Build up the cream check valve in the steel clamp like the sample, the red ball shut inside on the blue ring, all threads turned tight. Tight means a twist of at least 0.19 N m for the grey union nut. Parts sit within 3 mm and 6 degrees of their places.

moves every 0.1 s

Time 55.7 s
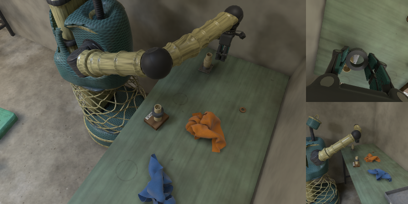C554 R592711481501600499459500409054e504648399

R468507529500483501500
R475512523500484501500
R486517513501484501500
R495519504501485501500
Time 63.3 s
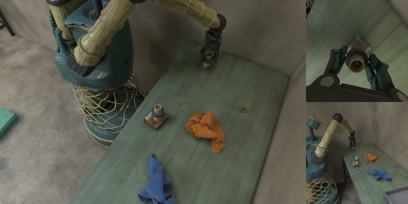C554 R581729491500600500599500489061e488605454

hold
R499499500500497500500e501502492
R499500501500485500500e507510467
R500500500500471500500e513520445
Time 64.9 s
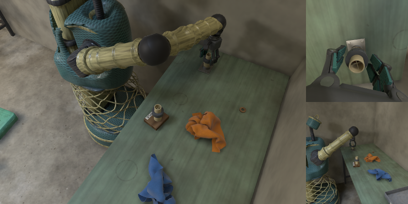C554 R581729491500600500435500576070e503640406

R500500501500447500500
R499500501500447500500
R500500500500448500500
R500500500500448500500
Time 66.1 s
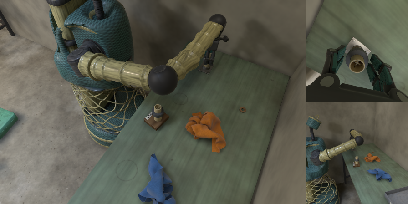C554 R581729491500600500483500401070e510665394

R500500501500480500500
R500500500500490500500
R500500500500496500500
hold
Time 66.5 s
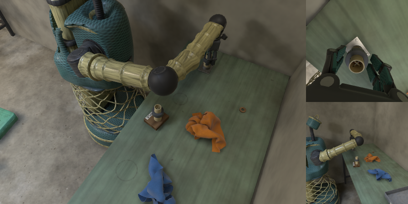C554 R581729491500600500509500400070e510667394

hold
R500499500500500500460
R500499500500500500460
R500500500500500500460
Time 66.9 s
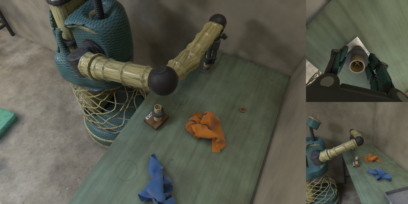C554 R581729491500600500510500400059e510667394

R500500500500500500490
R500501500500503500490
R500501500500515500490
R500501500500529500500
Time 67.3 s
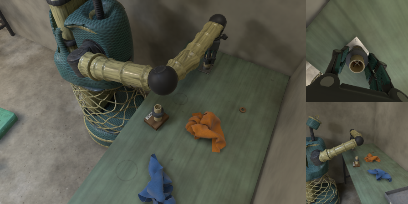C554 R581729491500600500500500400054e510666394

R500501500500540500500
R500501500500547500500
R500501500500550500500
R500501500500551500500
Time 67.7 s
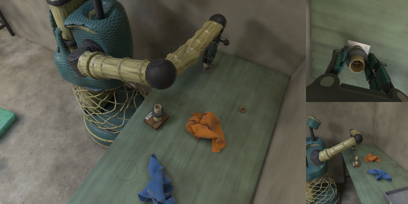C554 R581729491500600500438500422054e508658396

R500501500500551500500
R500501500500551501500
R500501500500551501500
R500501500500551500500
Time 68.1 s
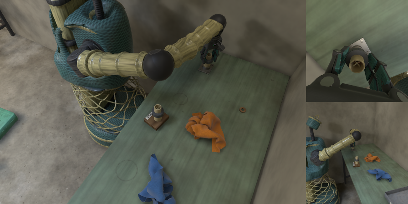C554 R581729491500600500402500478054e506650400

R500501500500551500500
R500502500500551500500e493475515
R500502500500551500500
R500502500500551501500
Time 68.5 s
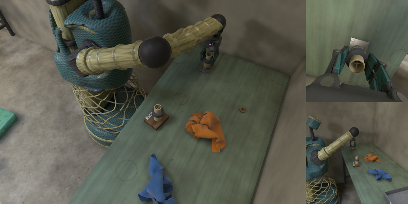C554 R581729491500600500420500561054e502639406

R500502500500551501500
R500502500500551500500
R500502500501551500500e491475523
R500502500501551500500
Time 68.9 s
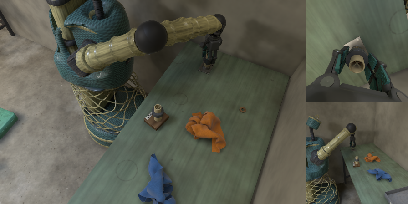C554 R581729491500600500486500599054e499629415

R500502500500551500500
R500502500500551501500
R500502500501551500500e491477531
R500502500500550500500
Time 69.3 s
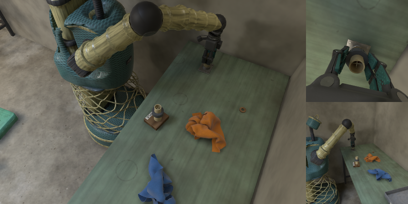C554 R581730491500600500551500586054e495618427

R500502500500551500500
R500502500500550500500
R500502500500542500500e496493514
R500502500500531500500e502504494
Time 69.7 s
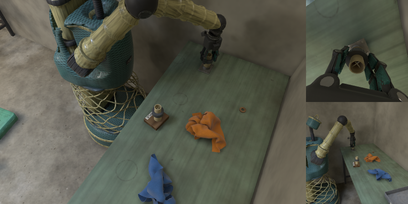C554 R581730491500600500598500522054e492612438

R501502500500517500500e503505491
R501502500500506500500
hold
hold
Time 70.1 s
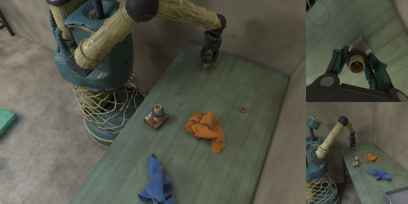C554 R581730491500600500600500506054e492613436

R500502500500499500516
hold
hold
hold
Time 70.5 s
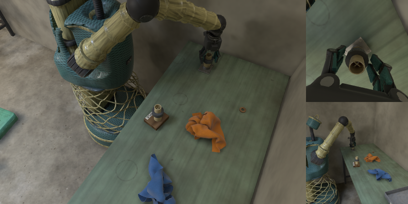C554 R581730491500600500600500506070e493613436

R500499501500491500500e505510481
R500499500500474500500e510521465
R501500498500460500500
R500500500500451500500
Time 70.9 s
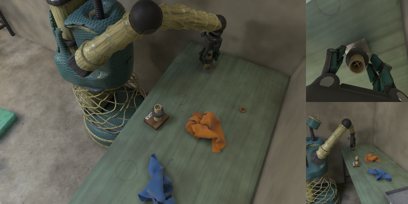C554 R581730490500600500592500540070e496620425

R499500502500446500500
R500501500500445500500
R500500500500448500500
R500500501500451500500e507521481
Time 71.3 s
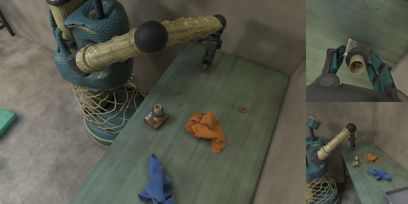C554 R581730491500600500534500594070e500632412

R500500501500453500500e505515487
R500500500500450500500
R500500500500447500500
R500501500500446500500e507524484
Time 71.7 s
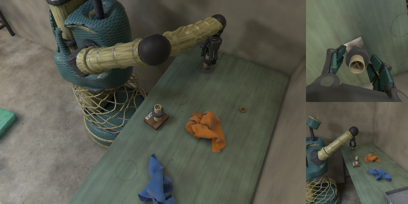C554 R581730491500600500460500591070e503640406

R500500501500445500500
R499499501500445500500
R500500500500445500500
R500501500500446500500
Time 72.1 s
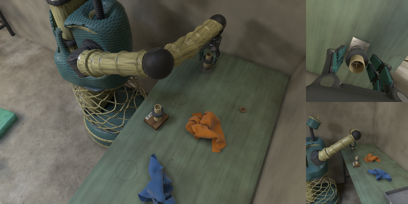C554 R581730491500600500405500532070e506651400

R500501501500447500500
R500500500500448500500
R500500500500448500500
R500500500500448499500
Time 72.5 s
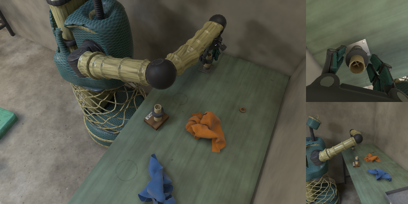C554 R581730491500600500411500454070e509660396

R500500500500448499500
R499500500499448500500
R500500501499448500500
R500500501500455500500
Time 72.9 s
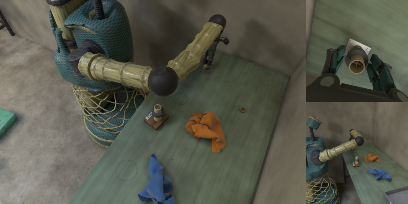C554 R581730491500600500461500408070e511668394

R500500500500466500500
R500500500500478500500
R500500501500487500500
R500500500500494500500
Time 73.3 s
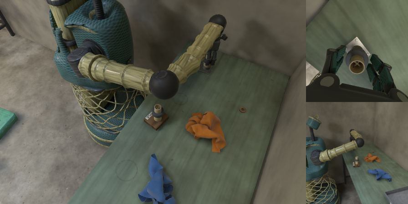C554 R581730491500600500508500400070e511672393

hold
hold
R500500501500500500460
R500500501500500500460
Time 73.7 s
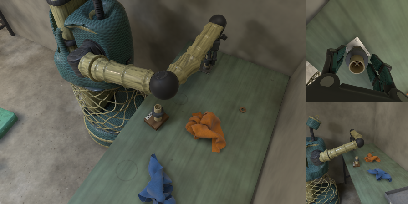C554 R581730491500600500509500400070e511672393

R500500500500500500460
R499500500500500500490
R499500500500505500490
R500500500500518500490
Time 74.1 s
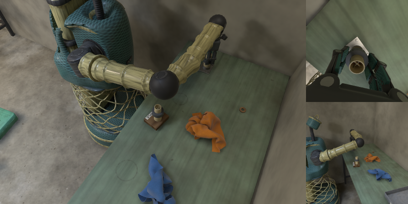C554 R581730491500600500507500400054e511671393

R500500500500531500500
R500500500500542500500
R500500500500548500500
R500500500500551500500
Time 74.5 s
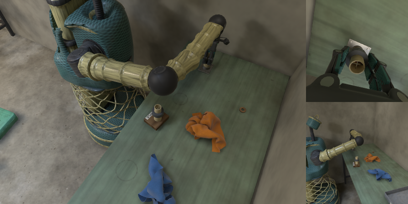C554 R581730491500600500450500413054e510666394

R500501500500551501500
R500501501500551501500
R500501501500551501500
R500501501500551501500
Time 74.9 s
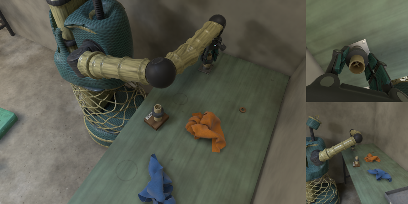C554 R581730491500600500404500473054e508657397

R500501500500551501500
R500501500500551501500
R500501501500551501500
R500501501501551501500
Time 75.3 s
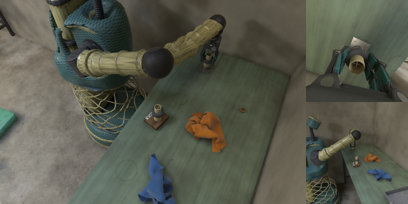C554 R581730491501600500412501548054e505648401

R500501501501551501500
R500501500501551501500
R500501500501550501500
R500501500501550501500
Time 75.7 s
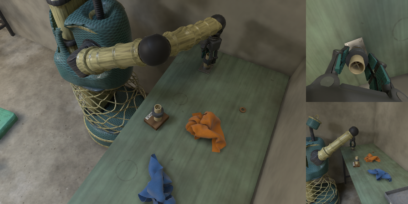C554 R581730491501600499462501592054e502638407

R500501500501551501500
R500501500501551500500
R500501500501551500500
R501501500501551500500
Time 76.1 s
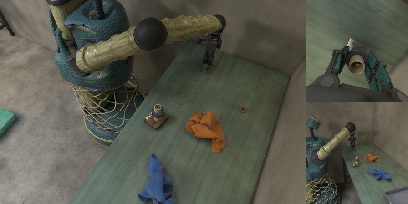C554 R581730491500600499545501589054e499628417

R501501500501551500500
R501501500501551499500
R500501500501548499500
R500501500501540499500
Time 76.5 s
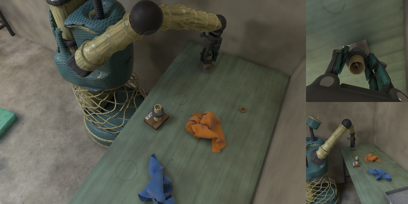C554 R581730491499600500594501533054e495618428

R501501500500529499500
R501501500500515499500
hold
hold
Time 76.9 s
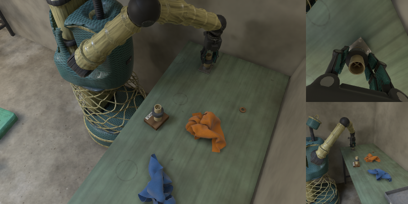C554 R581730491499600500600501506054e494615433

R500501500500500499516
hold
hold
R500500500
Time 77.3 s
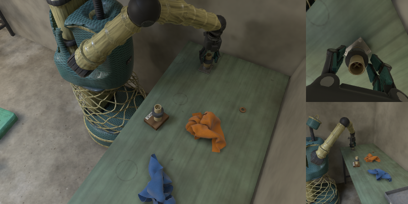C554 R581731491500600500600500506070e494615433

R500500500500495500500
R500500500500482500500
R500500500500469499500
R500499500500457499500
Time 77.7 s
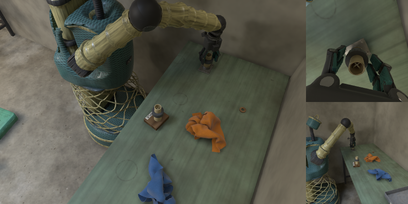C554 R581731491500600500595500531070e495618427

R500499500500450500500e510522472
R500500500500448500500
R500501501500448500500
R500500500500449500500
